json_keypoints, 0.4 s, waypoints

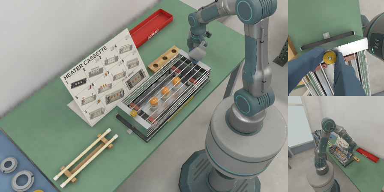R 404 -98 126, -10 6 -99, -84 52 12, 28. Base. Camera -171 858 1347, 41 -41 -82, -72 -69 -2
{"arm": {"points": [416.4, -105.3, 245.3, 424.1, -110.4, 123.3, 383.5, -85.3, 129.1]}, "base": [0.0, 0.0, 0.000]}

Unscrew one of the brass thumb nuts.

{"arm": {"points": [416.6, -104.0, 245.3, 421.7, -102.4, 123.9, 386.2, -117.7, 128.4]}, "base": [0.3, 0.0, 0.000]}
